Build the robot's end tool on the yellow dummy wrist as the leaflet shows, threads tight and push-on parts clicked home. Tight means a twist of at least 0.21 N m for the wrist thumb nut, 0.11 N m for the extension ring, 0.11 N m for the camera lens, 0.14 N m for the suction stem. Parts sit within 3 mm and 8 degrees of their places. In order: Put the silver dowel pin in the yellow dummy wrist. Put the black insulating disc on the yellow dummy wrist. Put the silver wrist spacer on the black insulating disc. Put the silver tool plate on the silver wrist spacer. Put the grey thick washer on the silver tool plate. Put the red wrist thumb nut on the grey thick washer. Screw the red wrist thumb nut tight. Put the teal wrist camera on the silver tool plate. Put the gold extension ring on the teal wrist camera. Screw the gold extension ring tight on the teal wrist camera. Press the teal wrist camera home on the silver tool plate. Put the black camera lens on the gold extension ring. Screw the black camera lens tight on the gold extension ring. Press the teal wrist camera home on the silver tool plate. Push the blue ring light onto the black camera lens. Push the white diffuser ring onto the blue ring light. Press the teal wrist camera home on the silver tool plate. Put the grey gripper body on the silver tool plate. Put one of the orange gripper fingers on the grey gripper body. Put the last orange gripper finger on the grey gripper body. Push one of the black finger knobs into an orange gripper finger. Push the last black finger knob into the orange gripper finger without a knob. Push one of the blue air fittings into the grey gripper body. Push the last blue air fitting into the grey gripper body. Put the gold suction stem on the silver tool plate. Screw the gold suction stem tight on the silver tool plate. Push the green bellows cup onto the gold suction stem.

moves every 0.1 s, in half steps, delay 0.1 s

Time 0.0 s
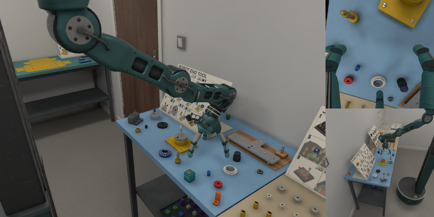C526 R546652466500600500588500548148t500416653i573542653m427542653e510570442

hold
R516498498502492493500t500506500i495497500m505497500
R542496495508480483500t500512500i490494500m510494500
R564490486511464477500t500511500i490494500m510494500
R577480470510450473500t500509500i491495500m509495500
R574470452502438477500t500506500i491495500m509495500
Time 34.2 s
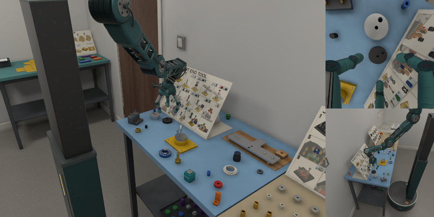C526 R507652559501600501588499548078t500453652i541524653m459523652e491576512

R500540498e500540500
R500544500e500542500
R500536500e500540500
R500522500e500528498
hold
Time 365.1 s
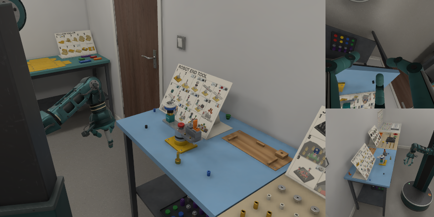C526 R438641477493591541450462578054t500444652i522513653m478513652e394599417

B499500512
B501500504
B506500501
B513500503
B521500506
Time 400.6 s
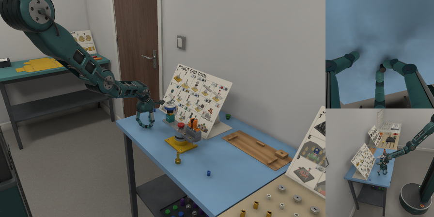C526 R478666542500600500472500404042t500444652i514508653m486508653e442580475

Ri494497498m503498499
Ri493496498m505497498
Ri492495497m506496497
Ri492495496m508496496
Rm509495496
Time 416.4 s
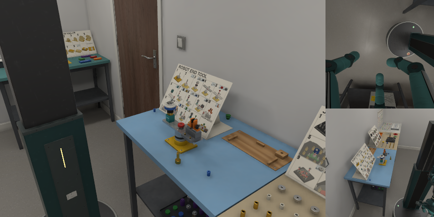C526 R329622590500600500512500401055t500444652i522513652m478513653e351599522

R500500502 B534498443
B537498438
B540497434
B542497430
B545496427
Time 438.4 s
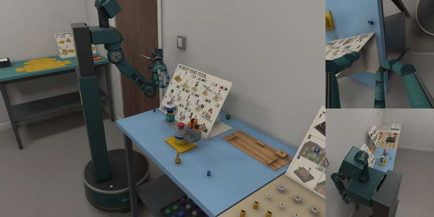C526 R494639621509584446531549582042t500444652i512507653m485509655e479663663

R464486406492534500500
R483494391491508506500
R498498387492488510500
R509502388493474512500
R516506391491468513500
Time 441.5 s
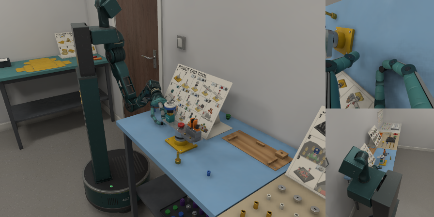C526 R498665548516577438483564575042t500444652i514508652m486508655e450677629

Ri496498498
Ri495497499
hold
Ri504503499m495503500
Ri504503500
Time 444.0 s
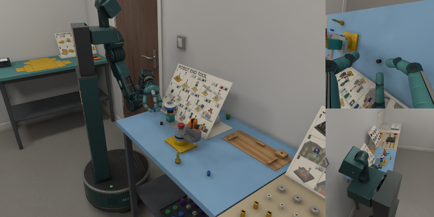C526 R488650559517577438483564575052t500444652i521512653m480512653e452676628

hold
hold
R500496500
R500488500e500488500
R500478500e498476500
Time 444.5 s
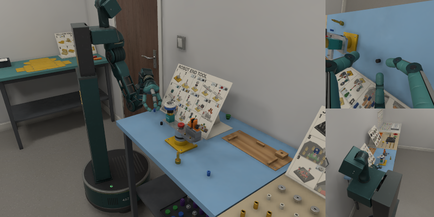C526 R488649559516577438483564575052t500444652i521512653m479512653e452675627

R500468500e498466500
R500460500e501460498
R500450500e507454494
R500450500e507454494
R500456500e501458498
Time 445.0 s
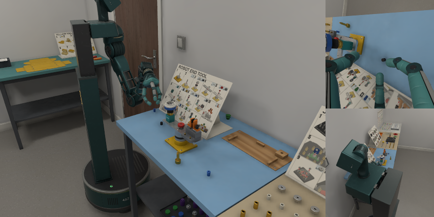C526 R488638559516577438483564575052t500444652i521512653m479512653e453664627

R500460500e500460500
R500458500e500460500
R500456500e500458498
R500460500e498460500
R500460500e498460500
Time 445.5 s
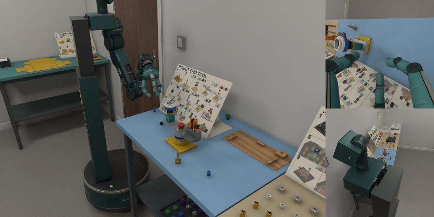C526 R488626559516577438483564575052t500444652i521512653m479512653e453652627

R500458500e500458500
R500458500e500458500
R498462500e497460503
R498460500e498458500
R500458500e500458500
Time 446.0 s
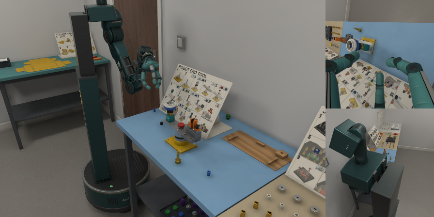C526 R488615559516577438483564575052t500444652i521512653m479512653e453641627

R500458500e500458500
R500458500e500458500
R500458500e500458500
R500460500e500458500
R500466500e495462503
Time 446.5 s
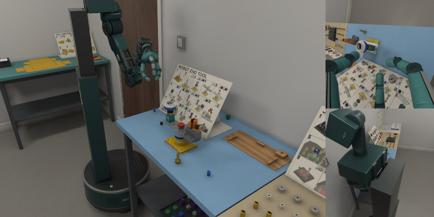C526 R488603559516577438483564575052t500444652i521512653m479512653e453630627

R500474500e490468509
R500486500e493480506
hold
hold
hold
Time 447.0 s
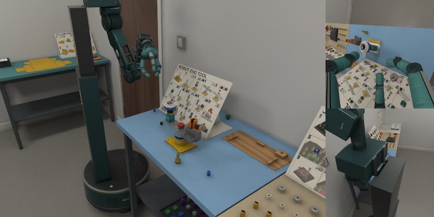C526 R488600559516577438483564575052t500444652i521512653m479512653e452625628

hold
hold
B499500501
B497500505
R500498500 B493500512
B488500520
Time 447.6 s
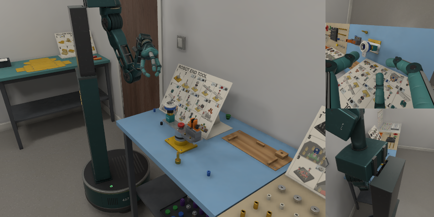C526 R488600559517577439482564575052t500444652i521512653m479512653e451625628

B484500527
R496498501 B481499532
B477499539
B473499544
R500500500 B469499549
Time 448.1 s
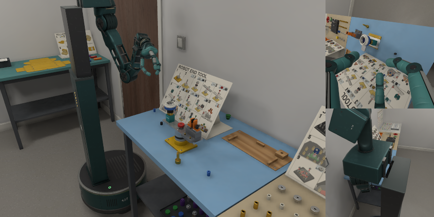C526 R488600566525577441472564572052t500444652i521512653m479512653e443625629

B466498555
B463498561
B461498565
B459497568
B456497573
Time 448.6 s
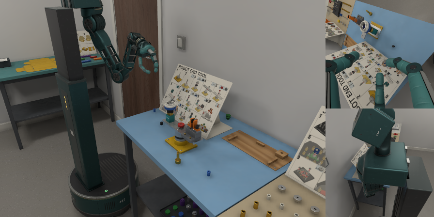C526 R486600577537577448458564565052t500444652i521512653m479512653e427625629

R500500500 B454497575
B452496578
B451496581
B450496581
B449496582
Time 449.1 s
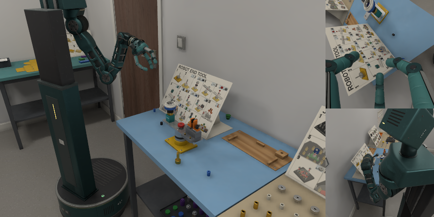C526 R480600591550577461441564550052t500444652i521512653m479512653e409625623

B448496584
B448496584
B449496584
B450496583
B451496581
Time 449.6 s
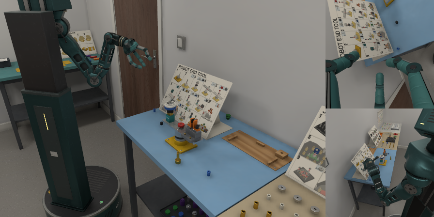C526 R470600603560577479429564528052t500444652i521512653m479512653e391625611

B451496579
B453496576
B455496572
B458496568
B460497564
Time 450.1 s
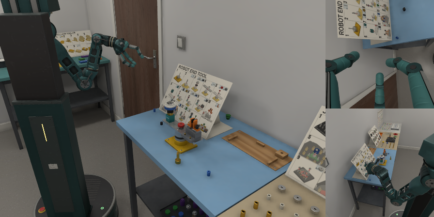C526 R457600610564577497423564506052t500444652i521512653m479512653e380625595

B463497559
B466497554
B469498550
R502500500 B472498543
B476498538
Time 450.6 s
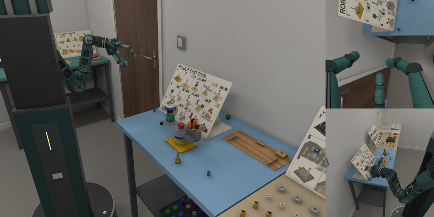C526 R446600613563577511424564490052t500444652i521512653m479512653e375625583

B480498532
B484499525
B487499519
B491499513
R500500500 B496499508
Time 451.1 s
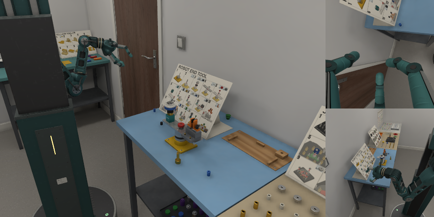C526 R442600613561577518425564481052t500444652i521512653m479512653e373625576

B497499503
B493499500
B485499497
B475499492
B467500485
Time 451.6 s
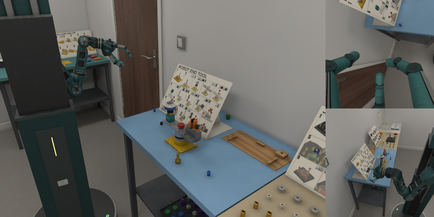C526 R442600611561577518426564480052t500444652i521512653m479512653e376625570

B459500479
B453501478
R501500498 B447501476
R501500498 B442502475
B437502474
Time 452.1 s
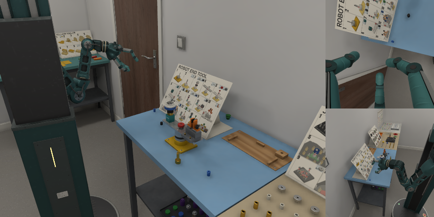C526 R458600579562577515424564485052t500444652i521512653m479512653e388625545

B433503475
B430503475
B430503476
B429503478
B430503479
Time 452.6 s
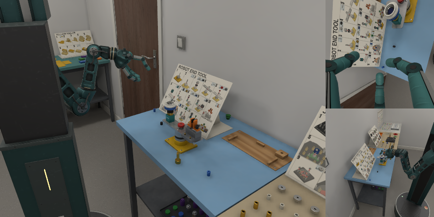C526 R475600540563577510423564491052t500444652i521512653m479512653e404625508

B432503481
B435503483
R499500502 B438502485
B444502487
B450502488
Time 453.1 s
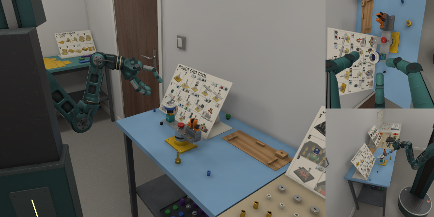C526 R489600498563577506423564497052t500444652i521512653m479512653e415625472

B456502490
B464501492
B471501495
B479501496
B488501498
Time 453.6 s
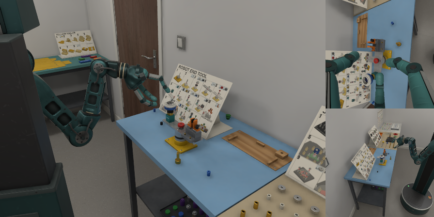C526 R495600473564577503423564500052t500444652i521512653m479512653e420625453

B496501498
B500501493
B502501484
B503501474
B504501465
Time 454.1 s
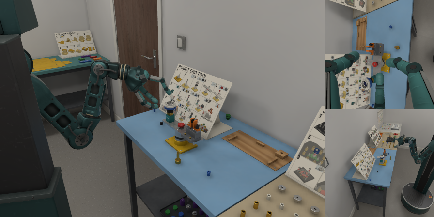C526 R496600470564577501423564501052t500444652i521512653m479512653e421625452

B504501458
B505501451
R500500500 B506501444
B507501437
B508501431
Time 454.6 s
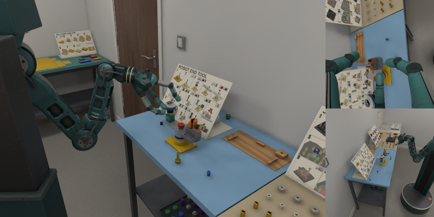C526 R506600451563577489425564517052t500444652i521512653m479512653e428625448

B508501427
B508501421
R500500498 B509500417
B509500415
B509500414
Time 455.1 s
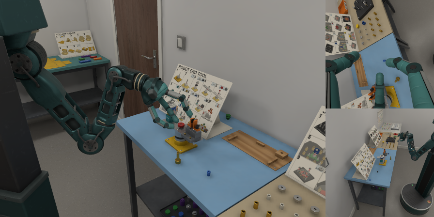C526 R513600425558577473431564535052t500444652i521512653m479512653e438625441

B510500414
B510500414
B510500415
B509501418
B509501421
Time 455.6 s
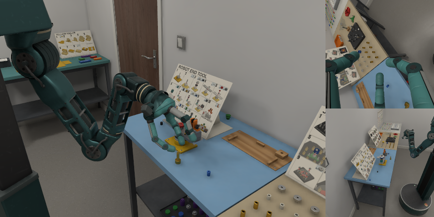C526 R512600393547577457445564554052t500444652i521512653m479512653e445625431

B508501425
B508501431
B507501437
B507501445
B506501453
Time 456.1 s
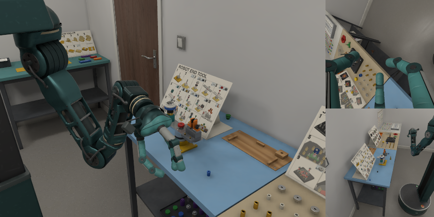C526 R503600368535577447460564566052t500444652i521512653m479512653e448625422

R500500502 B505501461
B504501469
B503501479
B502501489
R500500502
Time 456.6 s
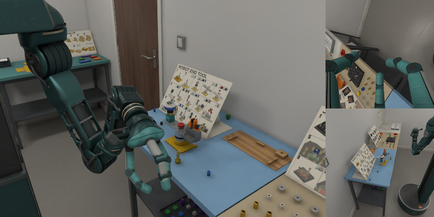C526 R498600357528577443468564570052t500444652i521512653m479512653e449625418

hold
hold
hold
hold
hold
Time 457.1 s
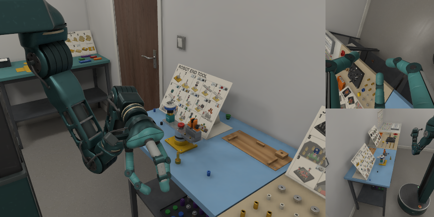C526 R498600357528577443468564570052t500444652i521512653m479512653e449625418

R502474516502502500500 B500500500
R504452538505506497500
R506452571509512494500
R508468597515518492500
R510482613516520492500
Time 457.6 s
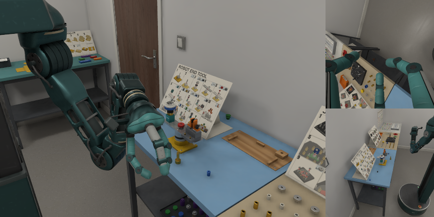C526 R499592368527579445475561575052t500444652i521512653m479512653e462620422

R510492619516522492500
R510498619516522492500
R509500617516522492500
R509500617517522494500
R512496619515522492500
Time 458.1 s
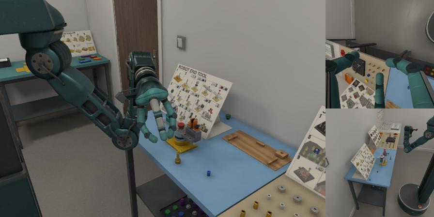C526 R501591400525584452497551586052t500444652i521512653m479512653e471614444

R519482615506522490500
R524468611497522488500
R531456606490520486500
R536450602486516485500
R542446599484510486500
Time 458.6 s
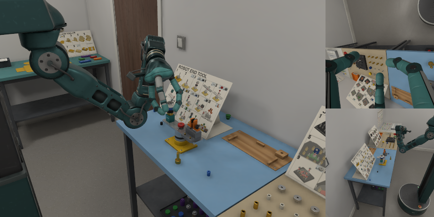C526 R507583430524581446519551584052t500444652i521512653m479512653e474605466

R545446594481504484500
R550448590483498484500
R556452589485494483500
R564458589489490482500
R569464586493484481500
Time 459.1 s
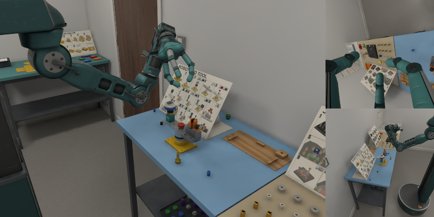C526 R523567457536566434529560575052t500444652i521512653m479512653e475591483

R575474584501480479500
R579484583507476478500
R577494584515474478500
R576504586525472475500
R572512589535472475500
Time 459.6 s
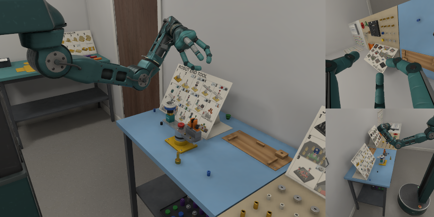C526 R542563478558560446525550583052t500444652i521512653m479512653e475579491

R567520592541474475500
R557524595550478477500
R548528599557480479500
R539530604566484483500
R527532607571488488500
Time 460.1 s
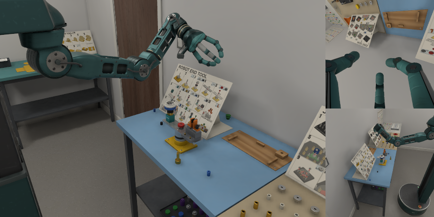C526 R558569505579560485514506599052t500444652i521512653m479512653e476572493

R515528606577494493500
R504526604579498501500
R494524598579506509500
R485522595578512515500
R476520585574516522500
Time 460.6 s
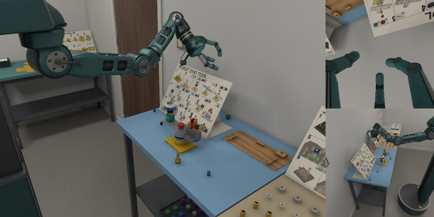C526 R559576537580553527517436575052t500444652i521512653m479512653e476569495

R468520578571520529500
R458520571565524537500
R452520564561528544500
R444518556554530550500
R438518549545532557500
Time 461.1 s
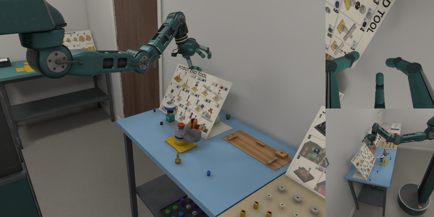C526 R549581554572558539551418526052t500444652i521512653m479512653e476566496

R432516540536534561500
R426512533531536564500
R422508524521536567500
R421502514513538567500
R420496504507542566500
